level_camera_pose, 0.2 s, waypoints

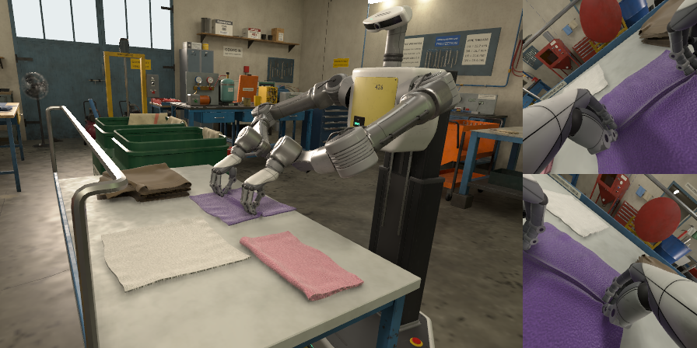R -125 419 1245, -2 100 -2, -83 -3 -55, 1, tips 18 46 132, 25 63 135, 6 64 134, -11 60 132. L -13 419 1082, -4 100 -2, 83 4 55, 0, tips 18 -46 132, 23 -62 135, 6 -61 134, -11 -57 132. Base. Camera 1236, 1 26 96, 100 -4 0
R469605561498600498417497445001t500500500i500500500m500500500r500500500 L497605520496600498583504555000t500500500i500500500m500500500r500500500 B500500500

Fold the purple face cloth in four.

R469604561498600499417498445000t503528485i497482493m500490496r500499500 L497604520498600498583503556000t503471485i499520491m500509496
